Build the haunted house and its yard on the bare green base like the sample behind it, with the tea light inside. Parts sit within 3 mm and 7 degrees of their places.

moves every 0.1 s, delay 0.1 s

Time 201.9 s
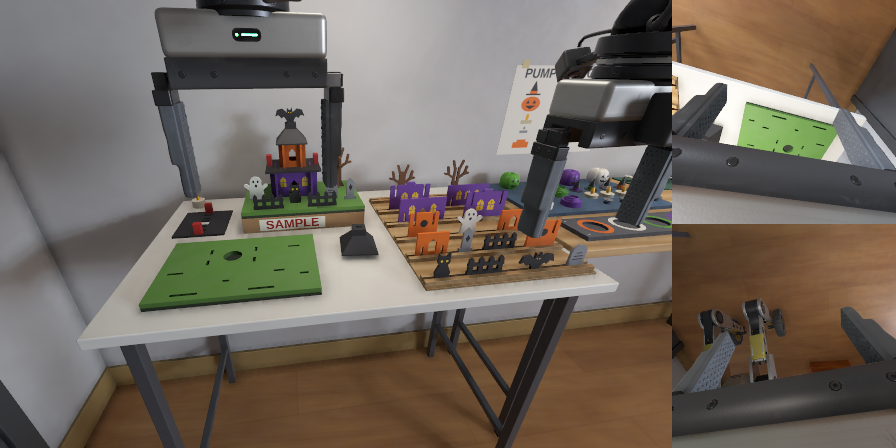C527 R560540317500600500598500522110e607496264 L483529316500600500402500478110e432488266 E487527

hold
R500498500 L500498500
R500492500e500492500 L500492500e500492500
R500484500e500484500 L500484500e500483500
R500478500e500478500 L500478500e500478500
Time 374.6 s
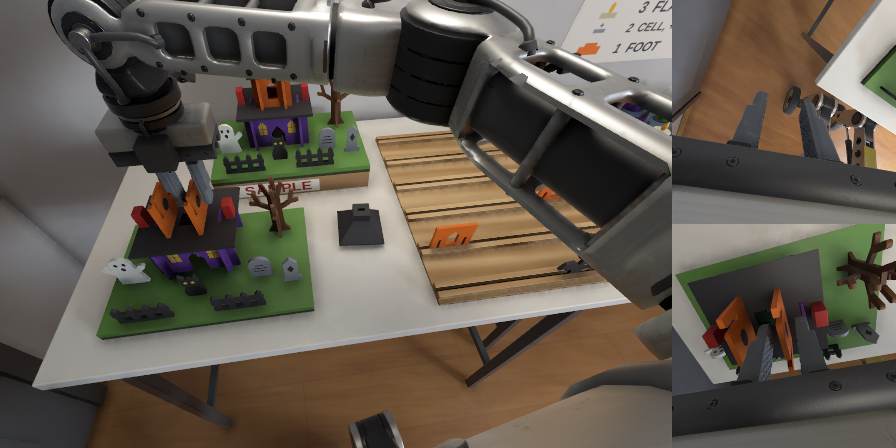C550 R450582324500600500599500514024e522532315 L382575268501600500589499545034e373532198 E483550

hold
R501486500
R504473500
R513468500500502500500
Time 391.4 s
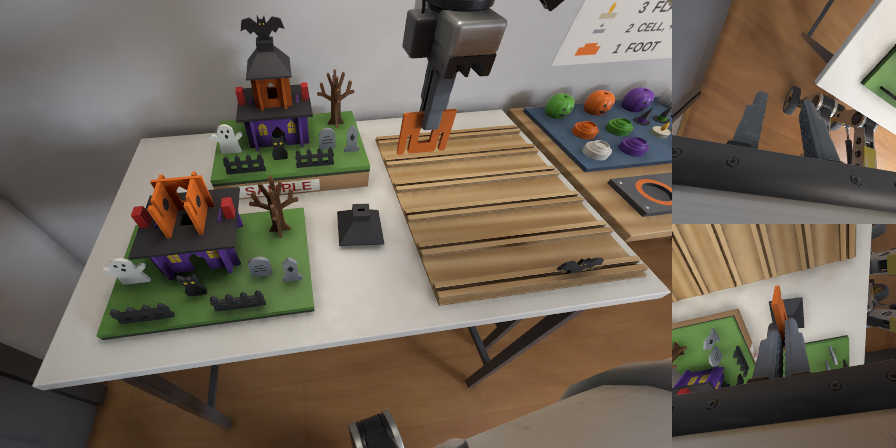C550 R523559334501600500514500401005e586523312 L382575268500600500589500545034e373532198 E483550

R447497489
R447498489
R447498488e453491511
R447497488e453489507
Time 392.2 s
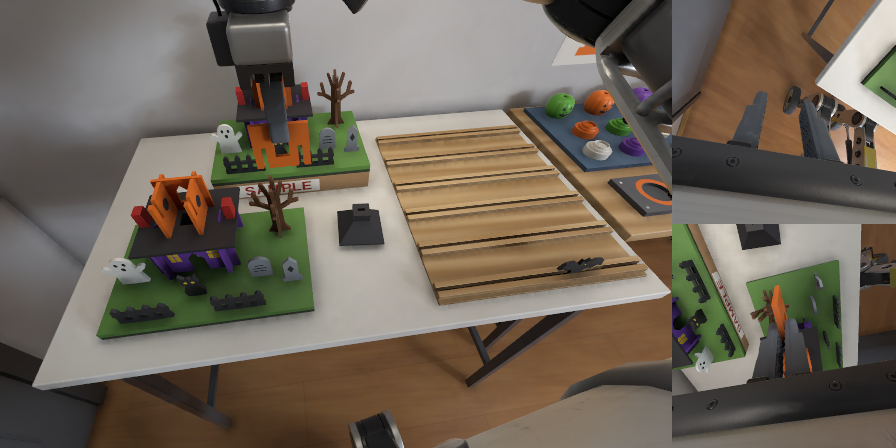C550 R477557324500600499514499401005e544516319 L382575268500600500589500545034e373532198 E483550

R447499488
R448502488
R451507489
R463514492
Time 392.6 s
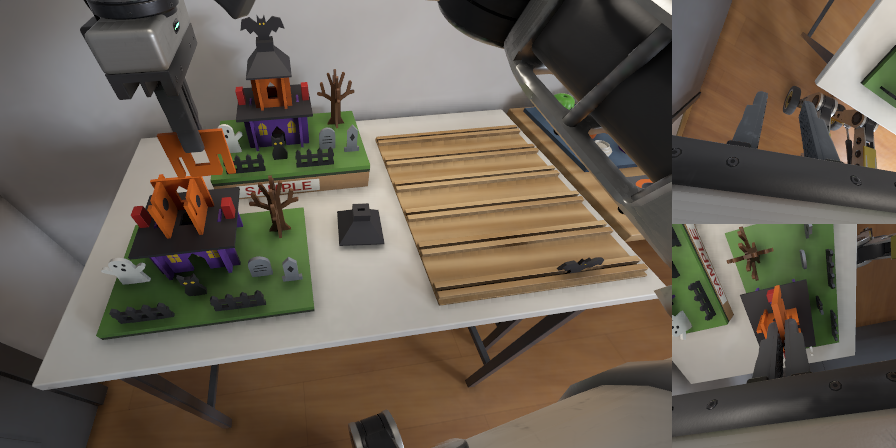C550 R454557319500600500514499401005e522516313 L382575268500600500589500545034e373532198 E483550

R476519495
R489513499
hold
hold
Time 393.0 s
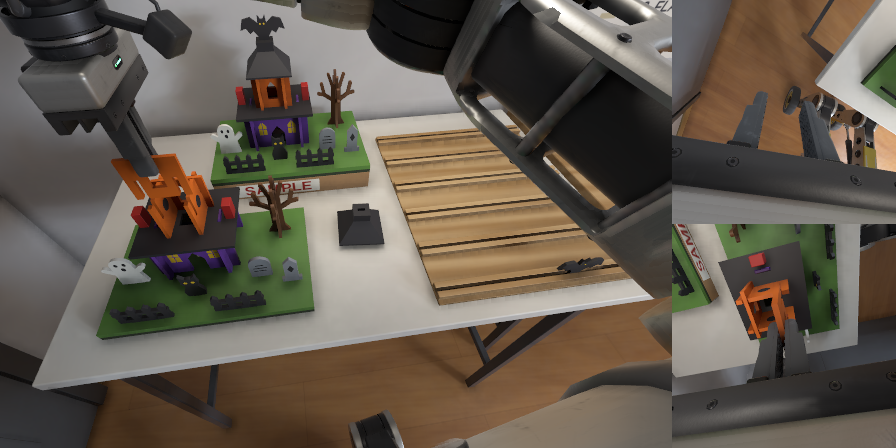C550 R445563317500600500514500401005e516518311 L382575268501600500589500545034e373532198 E483550

R501500500
R500501500
R500503500
R501506500
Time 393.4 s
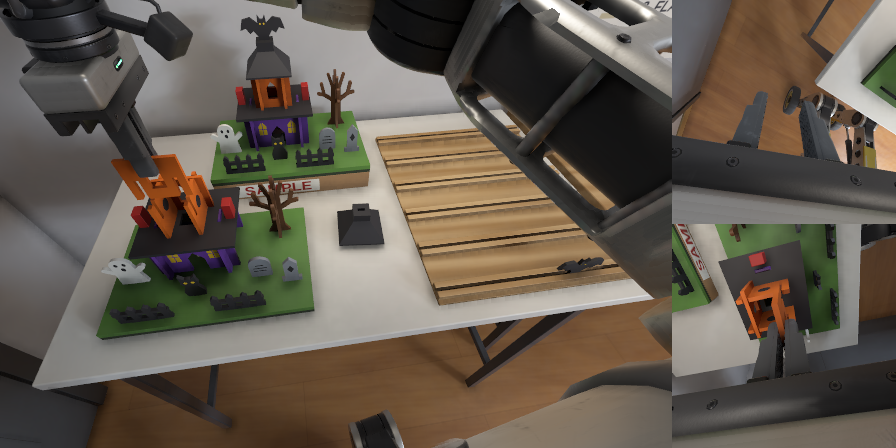C550 R445563317500600500514500401005e516519311 L382575268501600500589499545034e373532198 E483550

R501509500
R500511500
R500511500
R500512500
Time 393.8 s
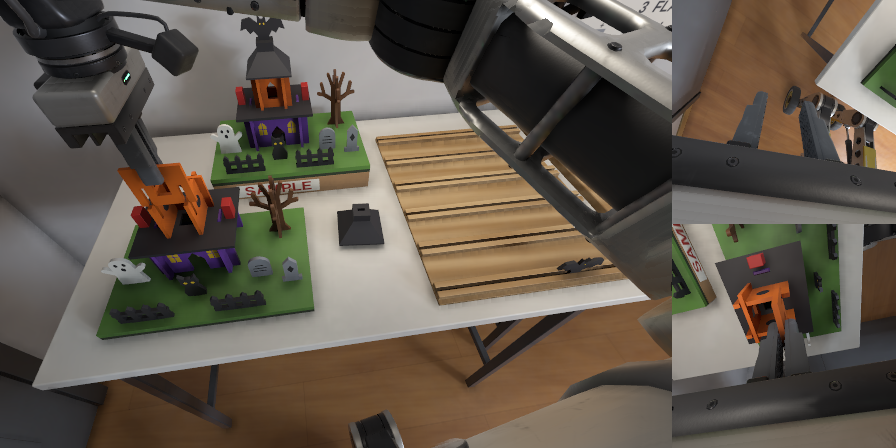C550 R446567317500600500514500401005e517521312 L382575268501600500589499545034e373532198 E483550

R500513500
R500513500
R500512500
R500512500
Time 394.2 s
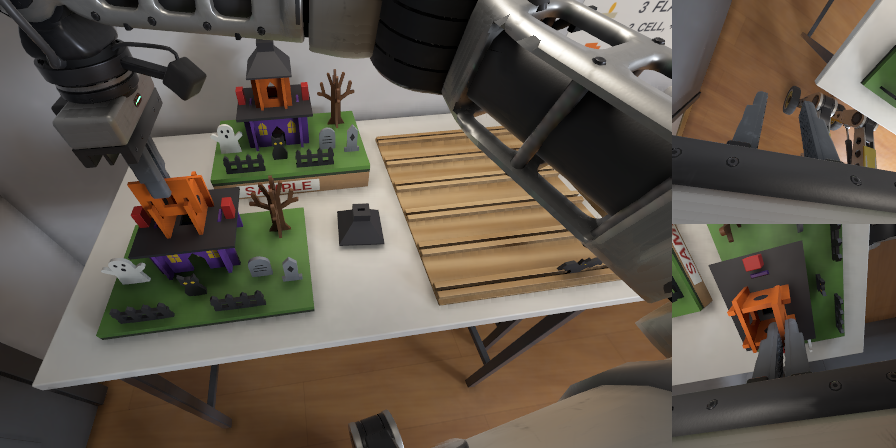C550 R446573317500600500514500401005e517524312 L382575268501600500589499545034e373532198 E483550

R500512500
R500512501
R500513500
R500512500
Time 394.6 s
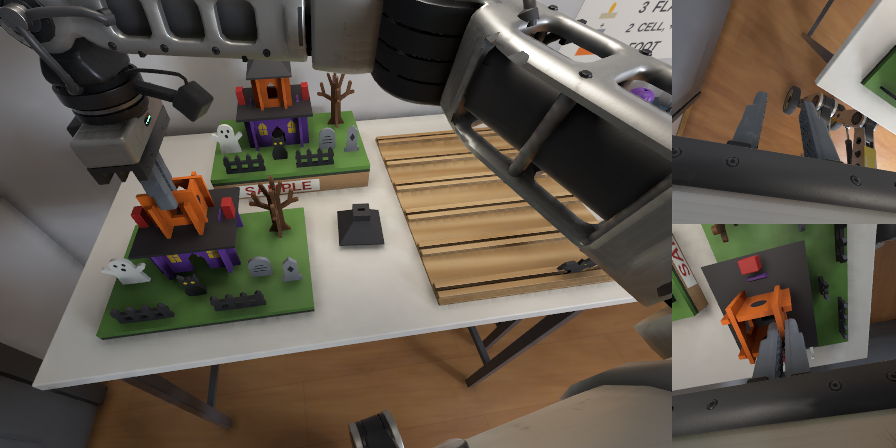C550 R446577317500600500514500401005e517526313 L382575268501600500589499545034e373532198 E483550

R500507500
hold
hold
R500501500500500500519
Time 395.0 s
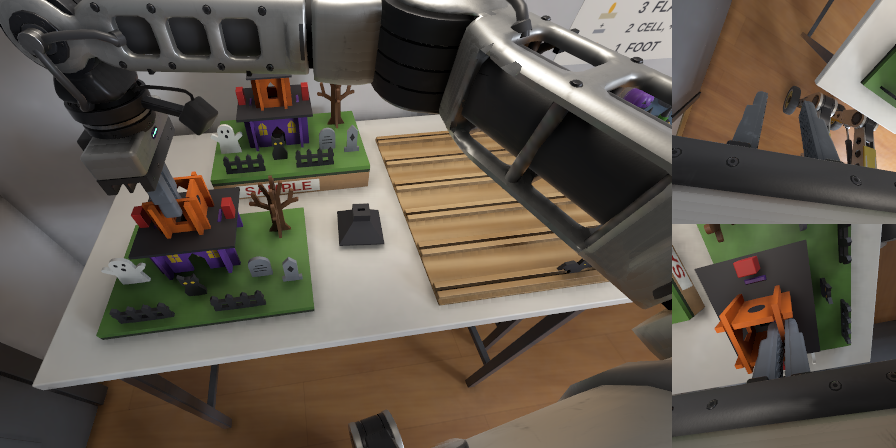C550 R446580317500600500514500401005e517527313 L382575268501600500589499545034e373532198 E483550

hold
hold
hold
hold
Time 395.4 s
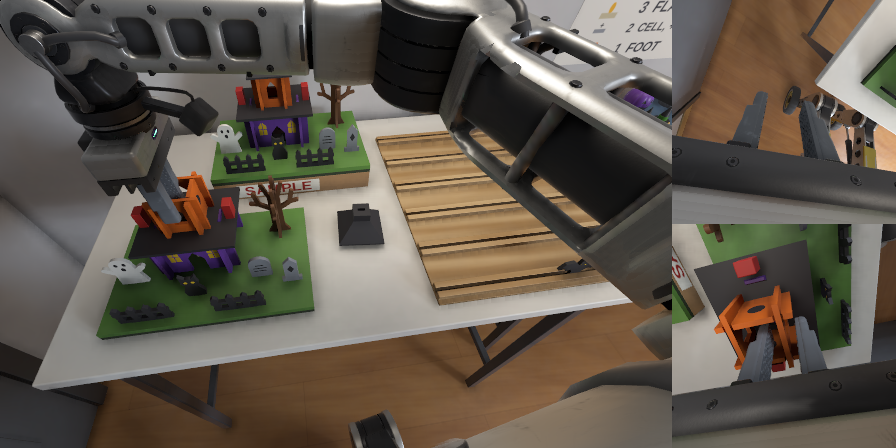C550 R446581317500600500514500401024e517527313 L382575268501600500589499545034e373532198 E483550

hold
R502487501
R507475502500501500524
R522475506
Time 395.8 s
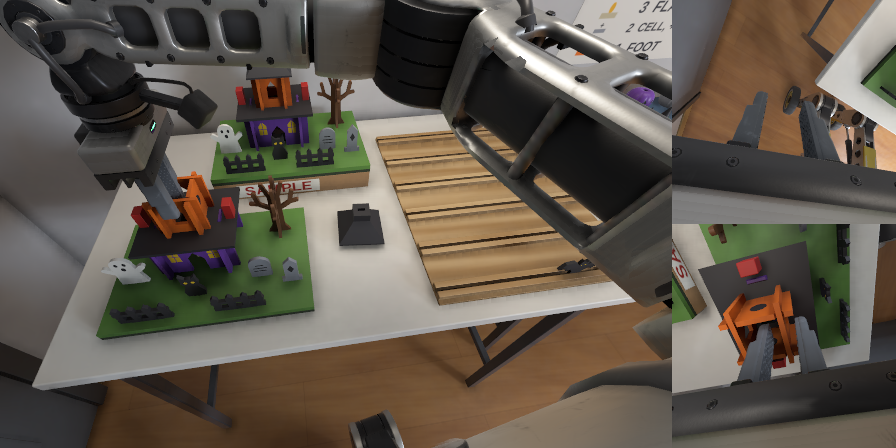C550 R447575318500600500514500401025e519525313 L382575268501600500589499545034e373532198 E483550

R537485510500501500500
R547495514500502500500
R550502514500502500500
R551507514500502500500
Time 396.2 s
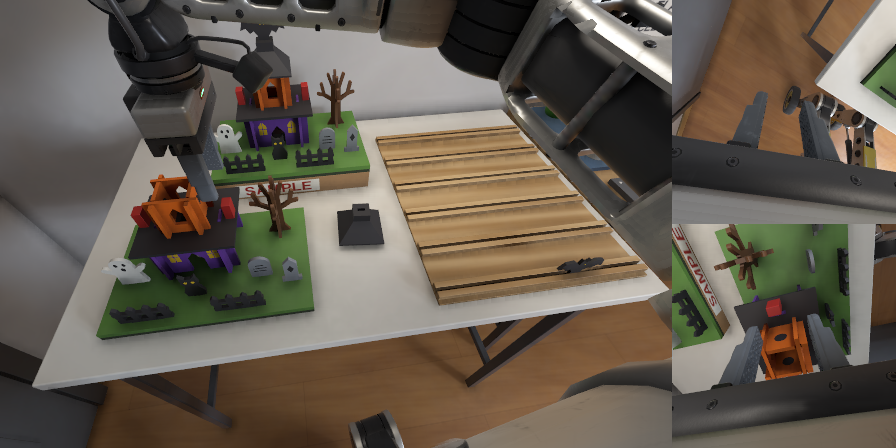C550 R465572323499600500511500401048e537523319 L382575268501600500589499545034e373532198 E483550

R551510514500502499500
R551512514499503499500
R550513514
R549516514500502500500
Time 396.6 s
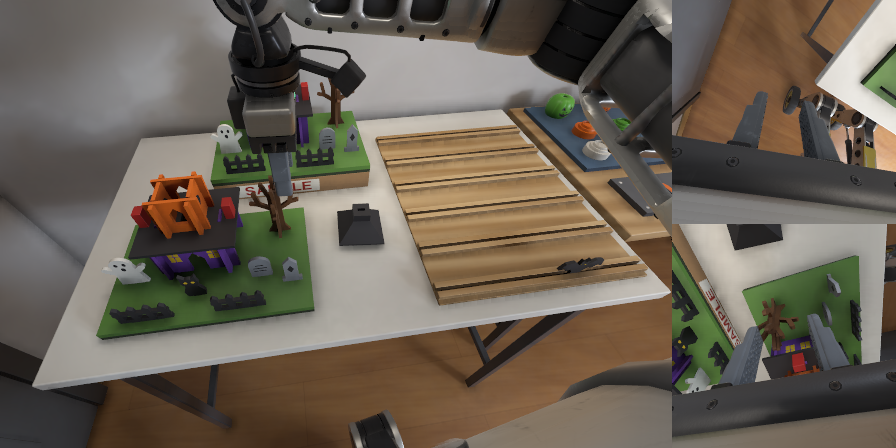C550 R487577329500600500508500400048e559526321 L382575268501600500589499545034e373532198 E483550

R548520513500502500500
R544526513500502499500
R538532511500502499500
R526532507
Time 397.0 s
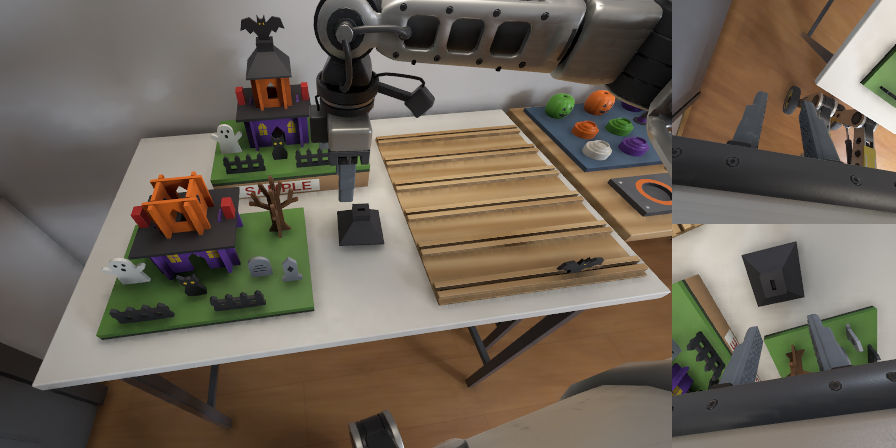C550 R506588334500600500505500400048e576532317 L382575268501600500589499545034e373532198 E483550

R514528504
R505516502
R501506501
hold
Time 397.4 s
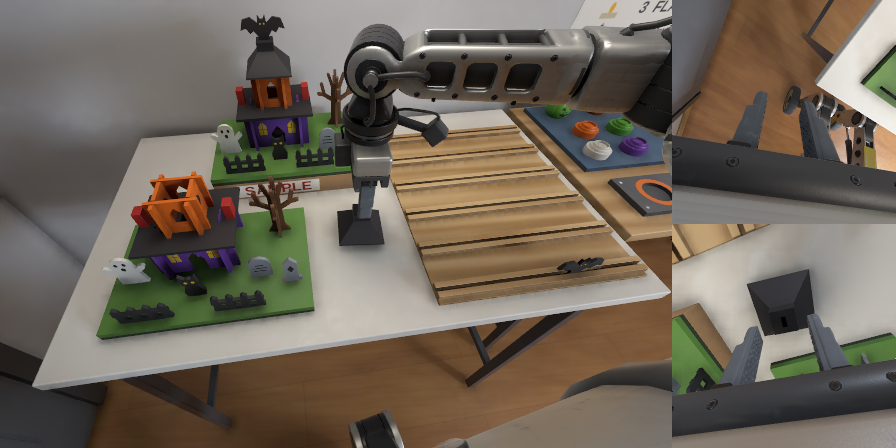C550 R510596335500600500505500400048e580536316 L382575268501600500589499545034e373532198 E483550

hold
R500507500
R500515500
R500518499e500503500
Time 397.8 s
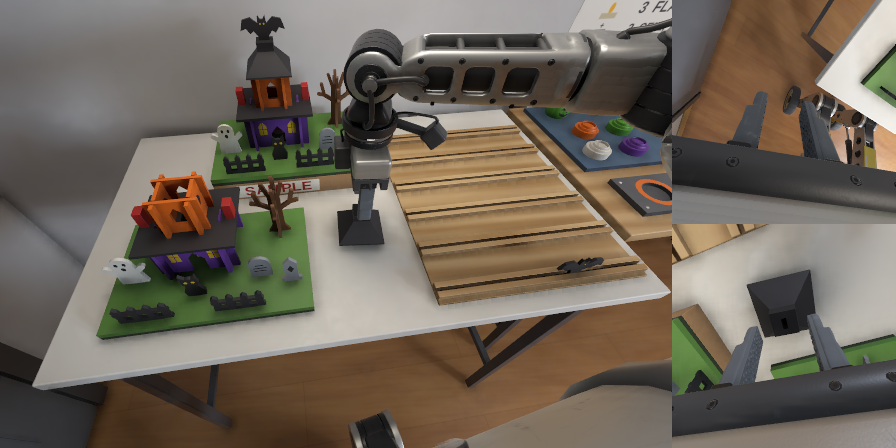C550 R510599335500600500505500400048e579537316 L382575268501600500589499545034e373532198 E483550

R500515500e499504500
R500508500e499504500
R500503500e500501500
hold
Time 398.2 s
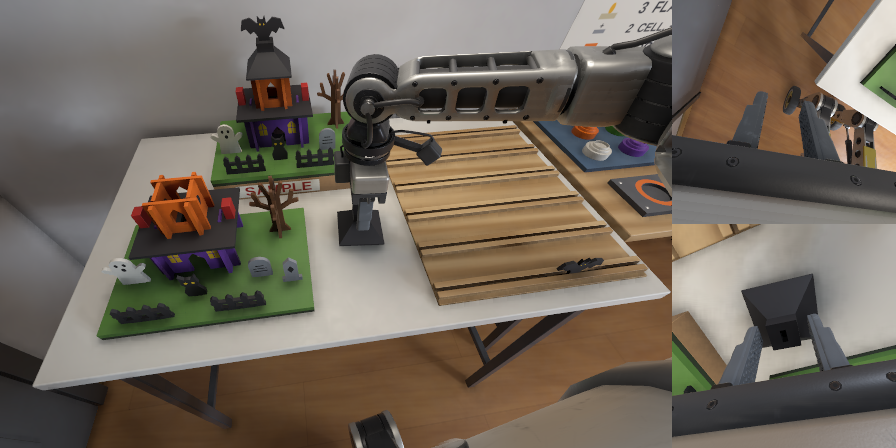C550 R510603335500600500505500400048e579538316 L382575268501600500589500545034e373532198 E483550

hold
hold
R500500500500501500460
R500500500500501500460
R500500500500500500460
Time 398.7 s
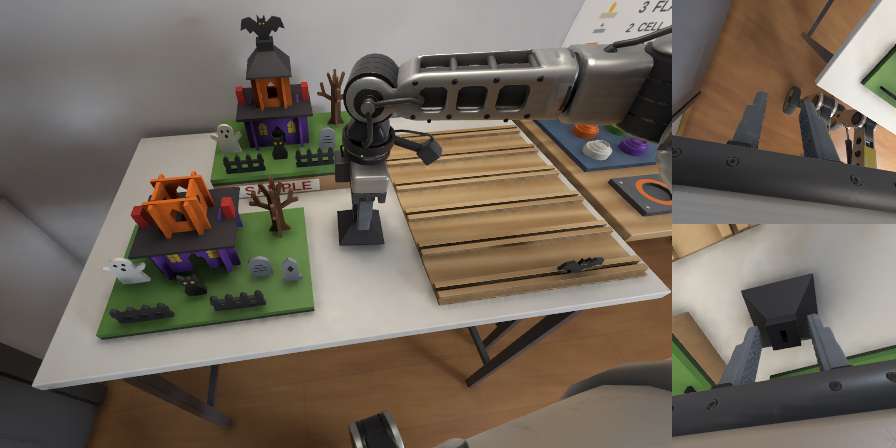C550 R510603335500600500504500400027e579538316 L382574268501600500589499545034e373532198 E483550

R500500500500500500473
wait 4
R500490500
R499478500
R496463499
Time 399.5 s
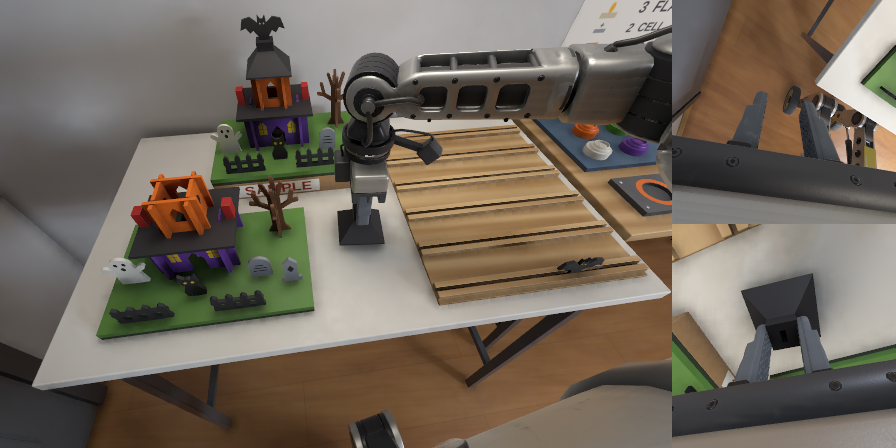C550 R510600335500600500504500400027e579536316 L382574268501600500589499545034e373532198 E483550

R493454498500499500500
R486449497
R479450496499498500500
R470455495
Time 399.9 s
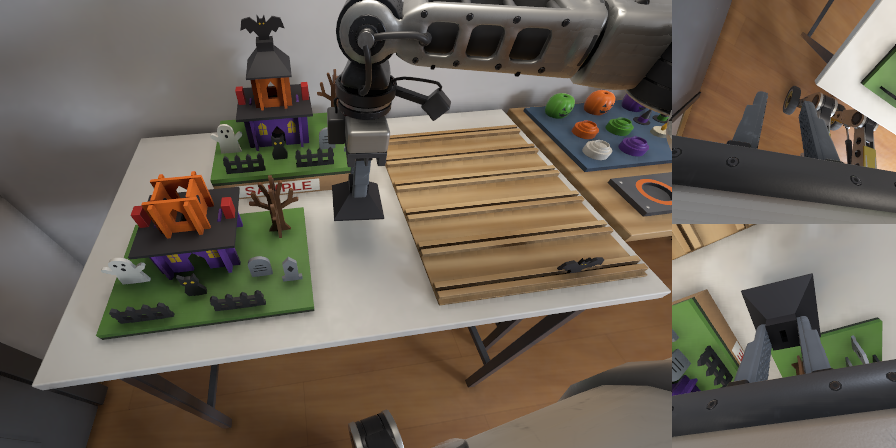C550 R506580334500600500505500400027e574528318 L382574268501600500589500545034e373532198 E483550

R463460493500498500500
R457468491501498500500
R453475491500498500500
R449483490500498500500e450485500
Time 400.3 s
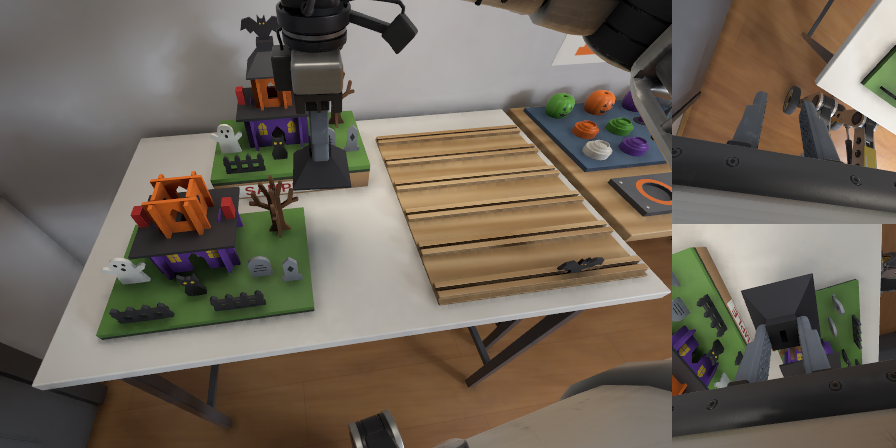C550 R489564331500600500508500400027e557520320 L382574268500600500589500545034e373532198 E483550

R447488490500498500500
R446490490500497500500
R446492490
R446496490501498501500
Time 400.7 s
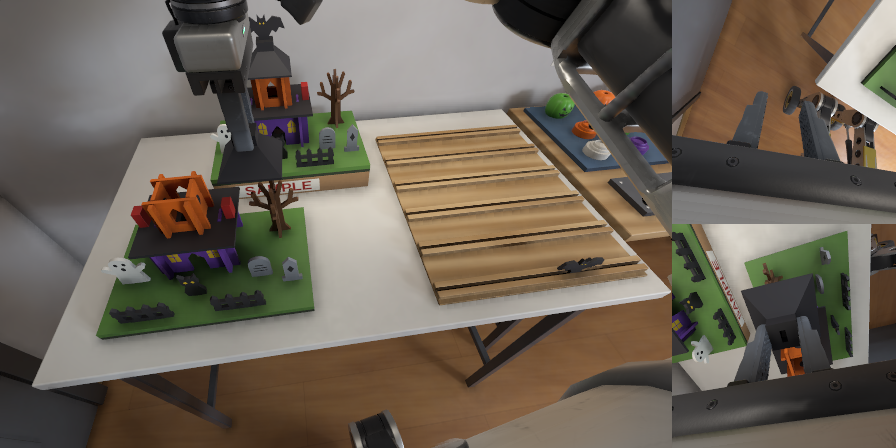C550 R466559327501600499512499401027e533516317 L382574268500600500589500545034e373532198 E483550

R448501490501498501500
R460509492
R474515496
R488512499
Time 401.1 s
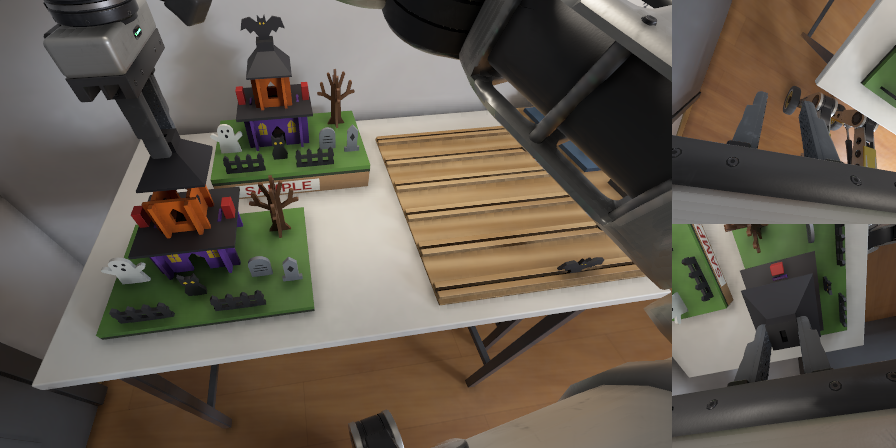C550 R447561323501600500513500401027e516517310 L382575268501600500589500545034e373532198 E483550

R497505500
hold
hold
hold
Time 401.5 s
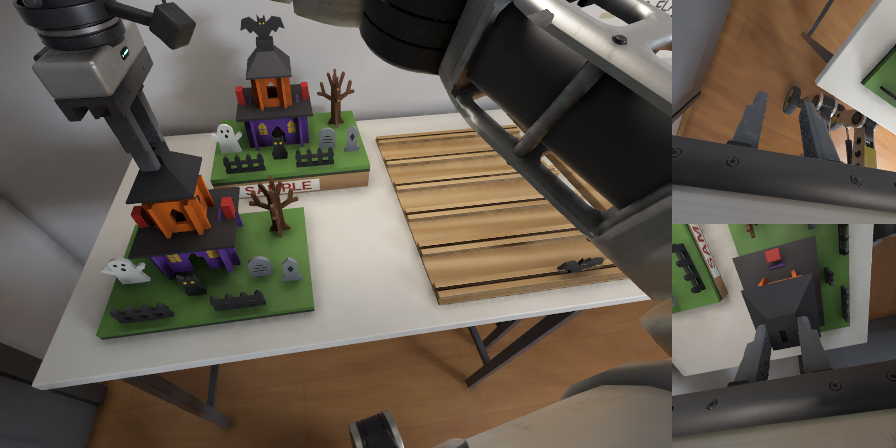C550 R445563323500600500513500401027e515518310 L382574268501600500589499545034e373532198 E483550

R500502501
R500504501
R500505500
R500506500
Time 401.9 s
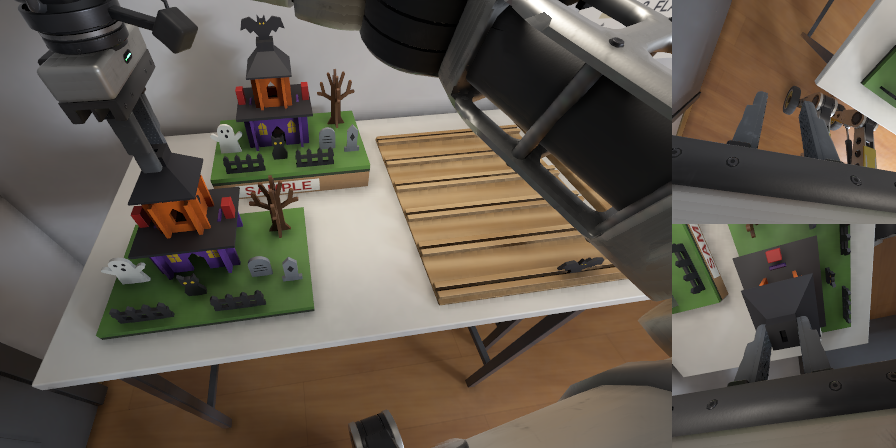C550 R445564323500600500513500401027e515518310 L382574268501600500589499545034e373532198 E483550

R500506500
R500506500
R500505500
R500504500
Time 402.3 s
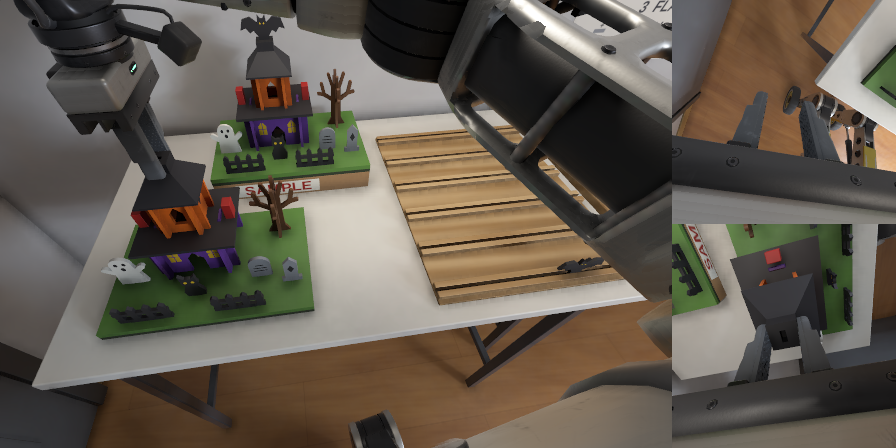C550 R445567323500600500513500401027e515520311 L382574268501600500589499545034e373532198 E483550

hold
hold
hold
R500502500500500500520
hold
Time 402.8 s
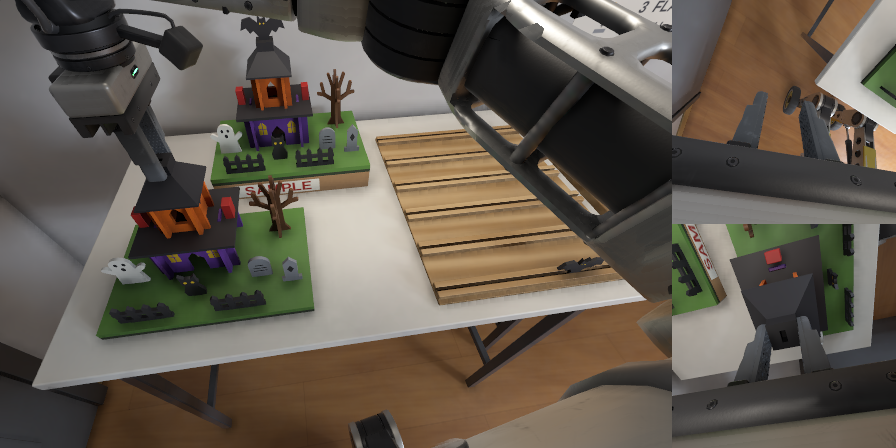C550 R445567323500600500513500401028e515520311 L382574268501600500589499545034e373532198 E483550

hold
hold
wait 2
R502487500
R507477500500500500476
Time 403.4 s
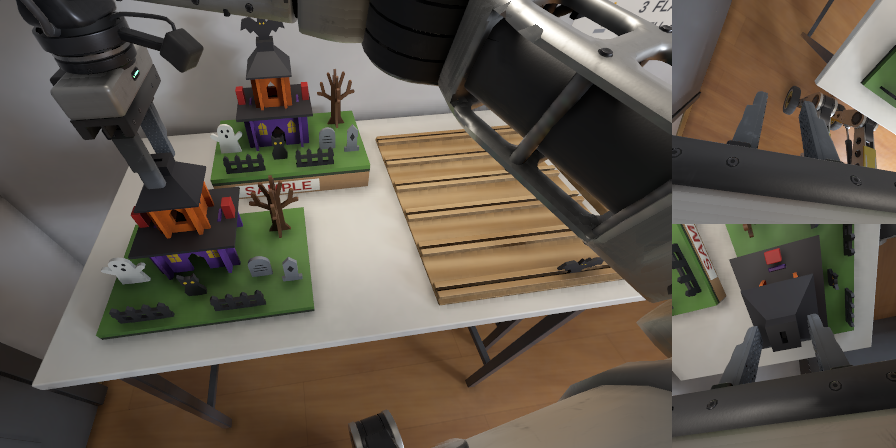C550 R445567323500600500513500401047e516519311 L382574268501600500589499545034e373532198 E483550

R522479498
R539489497
R549499497
R552506496
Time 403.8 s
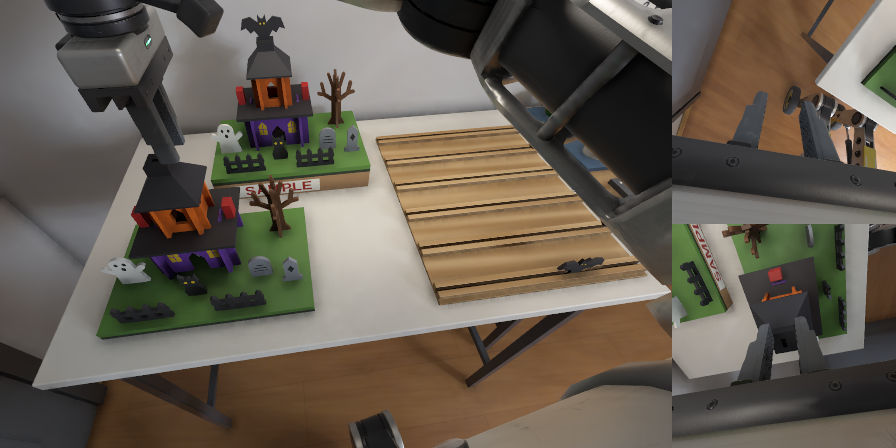C550 R454560322500600501513501401023e525516314 L382575268501600500589499545034e373532198 E483550

R553510495
R553512496
R553513496
R552513496
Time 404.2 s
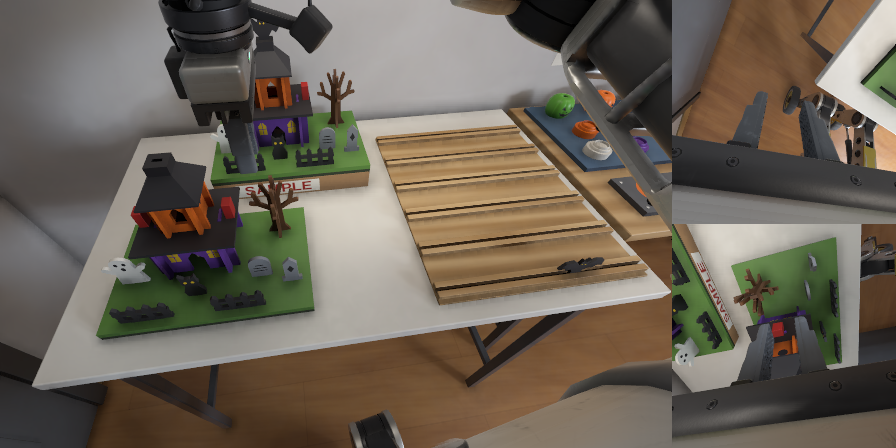C550 R479564320499600501513501401023e554519320 L382574268501600500589499545034e373532198 E483550

R552512496
R553512496
R553512495
R553512496e551507482
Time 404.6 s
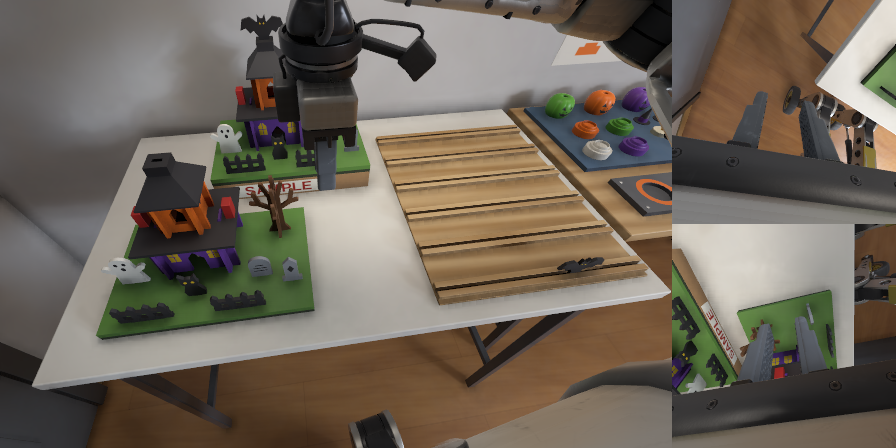C550 R499568319499600501513501401023e571523318 L382574268501600500589499545034e373532198 E483550

R552512496e549507478
R552512496e549509473
R552512496e547508468
R552512496
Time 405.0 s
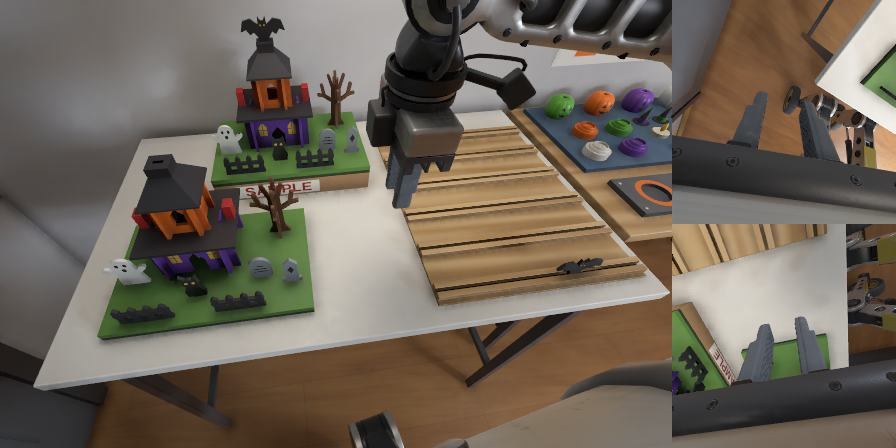C550 R524575317500600501513501401023e598528305 L382575268501600500589499545034e373532198 E483550

R552511496
R552511496
R552511496
R552512496
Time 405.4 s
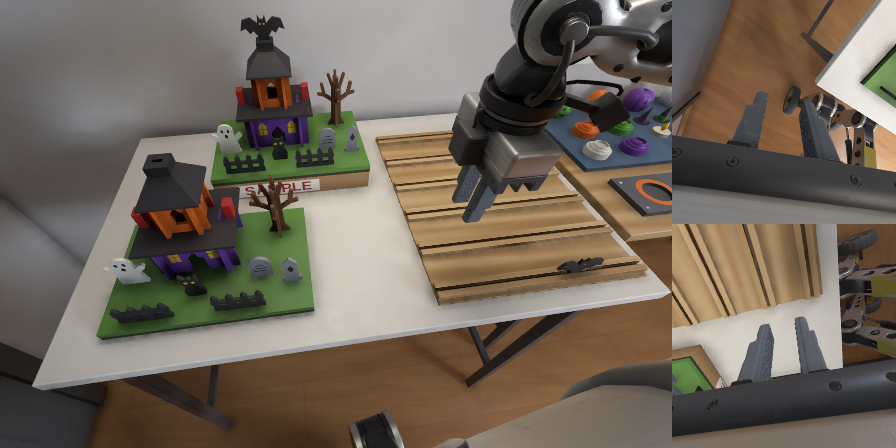C550 R547579315500600501514501401023e616531285 L382575268501600500589499545034e373532198 E483550

R552512496
R552512497
R552512496
R551513496
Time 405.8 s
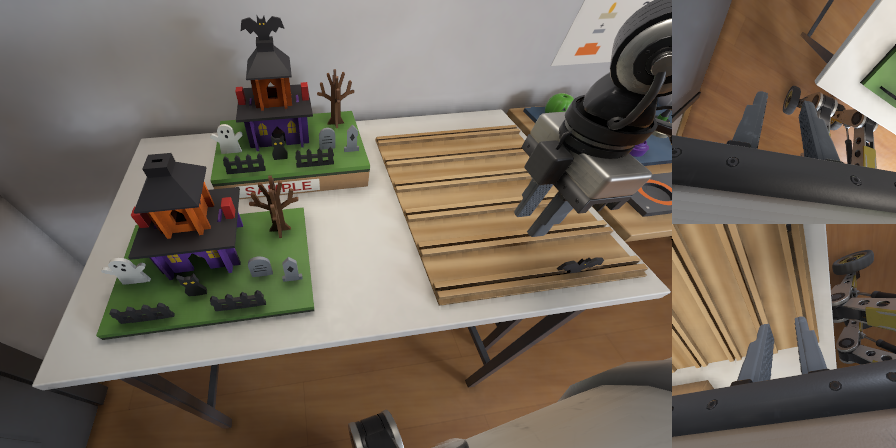C550 R570585313500600500513500401023e624533263 L382575268501600500589499545034e373532198 E483550

R550516496e506502461
R547520497e504502468
R534523498500499500500e502500479
R521523499e501498490
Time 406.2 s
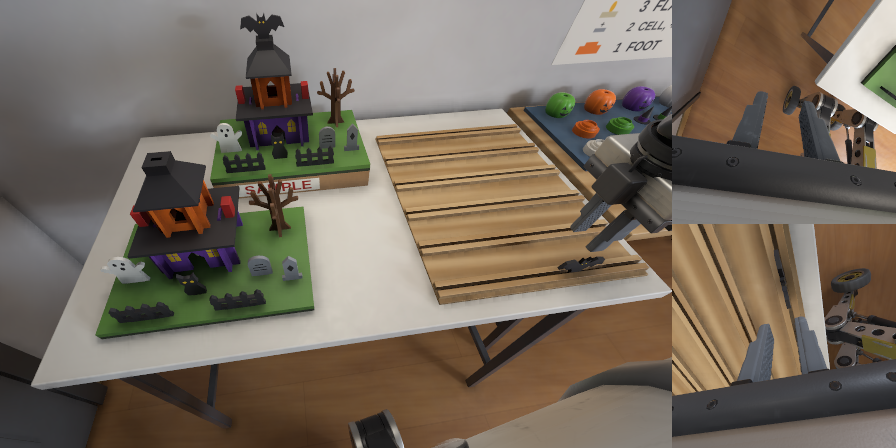C550 R590592312500600500513500401023e626532248 L382574268501600500589499545034e373532198 E483550

R509515499e500500497
hold
hold
hold
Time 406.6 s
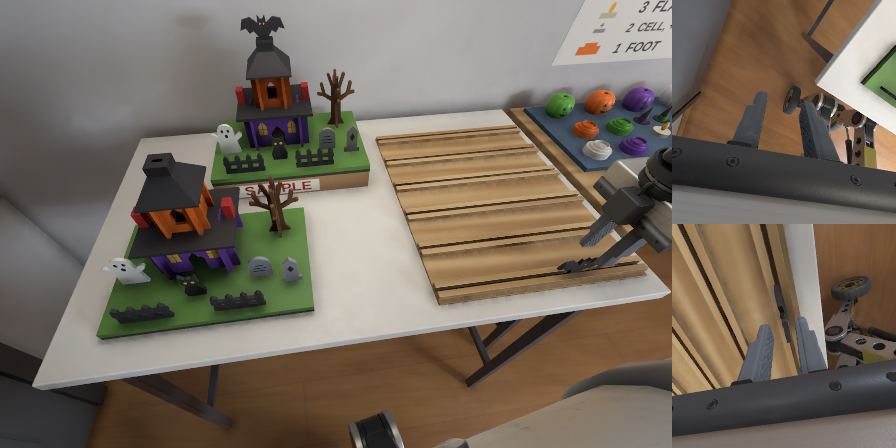C550 R594597311500600500514500401023e626533247 L382575268501600500589499545034e373532198 E483550

R500510501
R500520501
R500523500
R500520500
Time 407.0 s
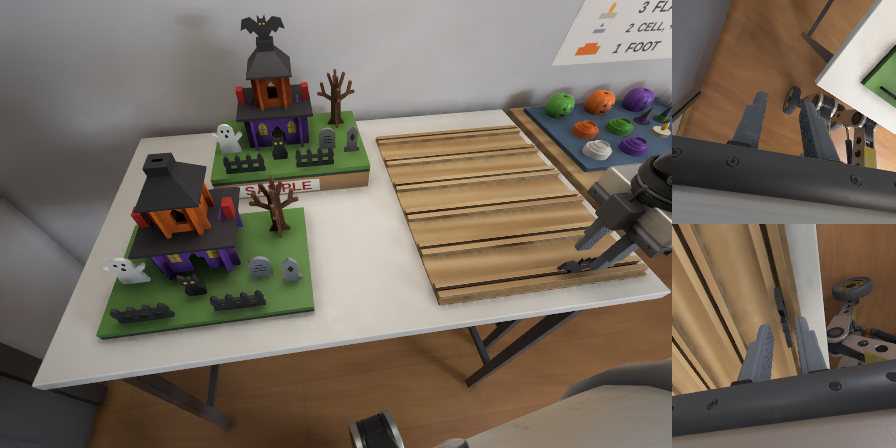C550 R594603311500600500514500401023e626532249 L382575268501600500589499545034e373532198 E483550

R500512500
hold
hold
R500500500500500500476
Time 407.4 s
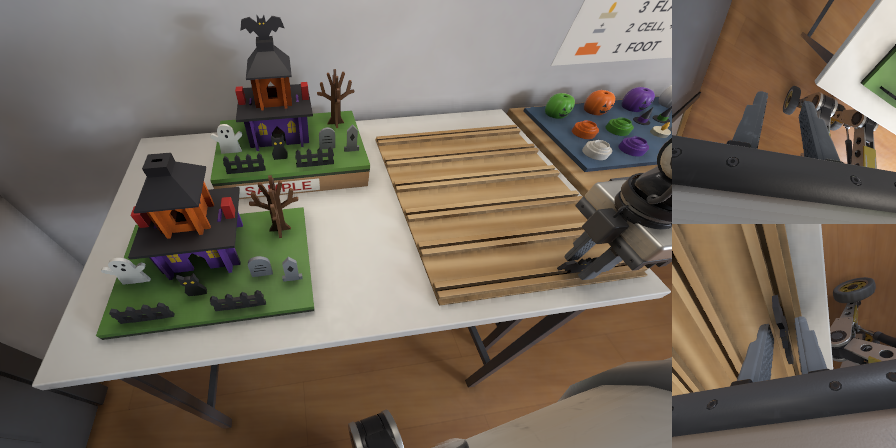C550 R594607311500600500514500401023e626532250 L382574268501600500589499545034e373532198 E483550

hold
hold
hold
hold
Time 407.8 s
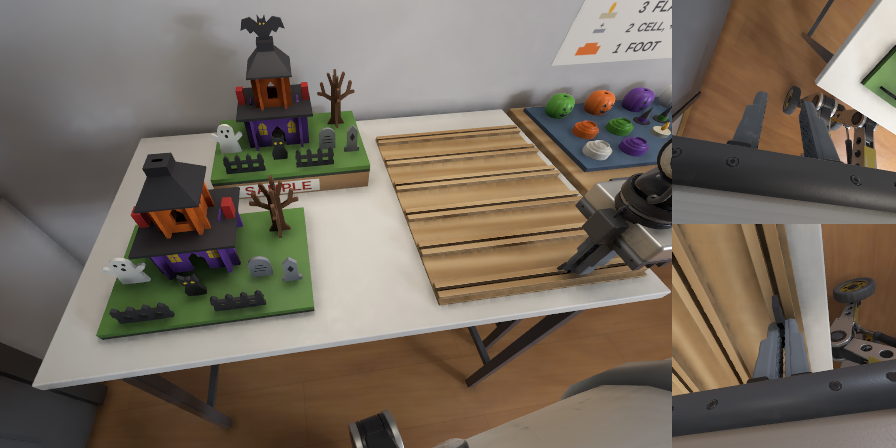C550 R594607311500600500514500401005e626532250 L382575268501600500589499545034e373532198 E483550

hold
R500490500
R499478500
R496464500e500503495
R492454501e500505499
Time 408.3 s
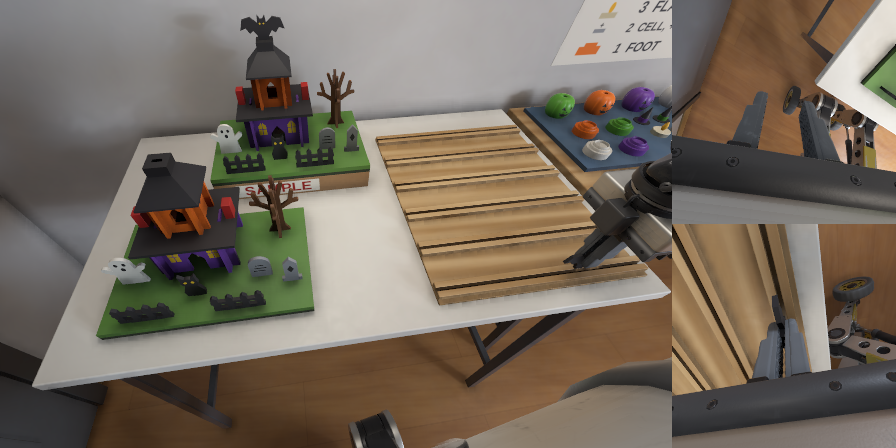C550 R593598311500600500514500401005e626532248 L382575268501600500589499545034e373532198 E483550

R486451501
R479453501
R471457502
R465460503
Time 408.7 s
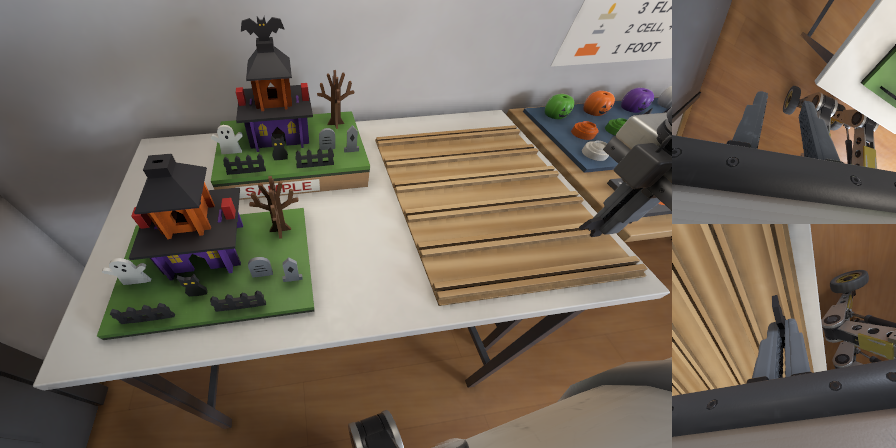C550 R584578312500600501514501401005e626533254 L382575268501600500589500545034e373532198 E483550

R459464504
R454469503
R450474503
R448478504
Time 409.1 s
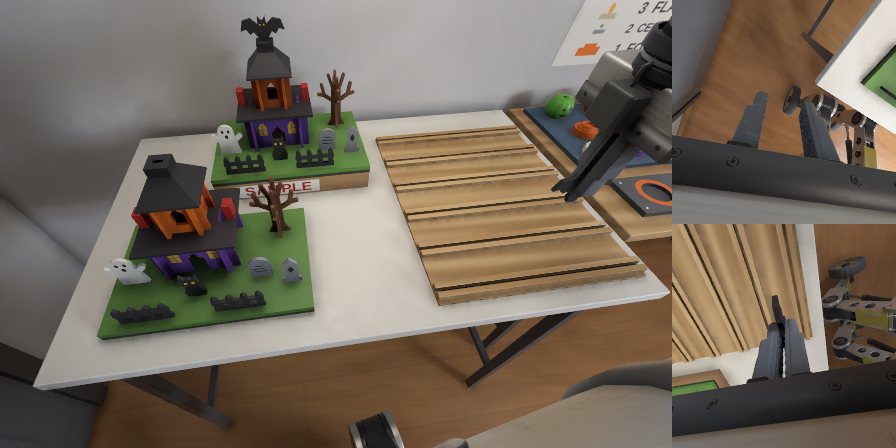C550 R565564314500600500514500401005e621531274 L382575268500600500589500545034e373532198 E483550

R447482505
R447485504e468485549
R446488504e463484546
R445490504
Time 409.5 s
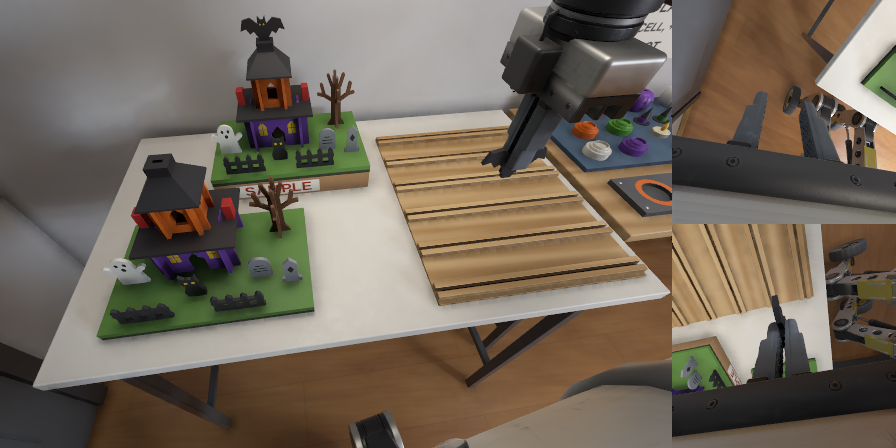C550 R542557315500600500514500401005e607525296 L382575268500600500589500545034e373532198 E483550

R444492504
R444494504
R444495504e454479526
R444496505e452478521
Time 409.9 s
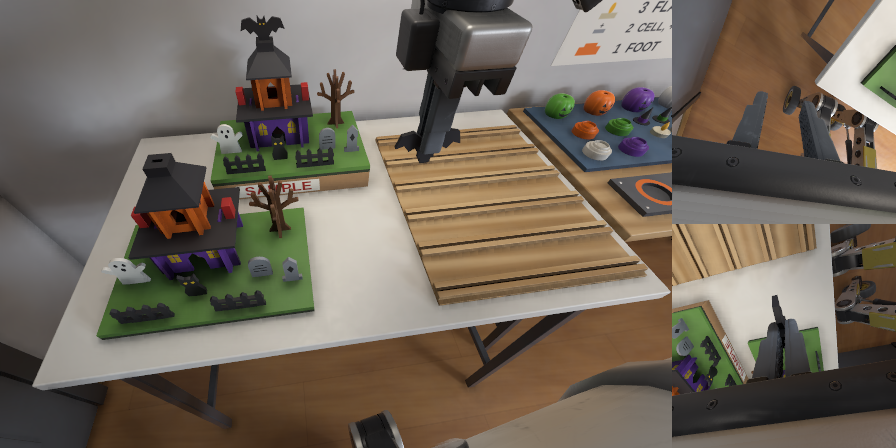C550 R518554317500600500514500401005e587518311 L382575268500600500589500545034e373532198 E483550

R444496505e450484518
R444497504
R445496504
R444496504
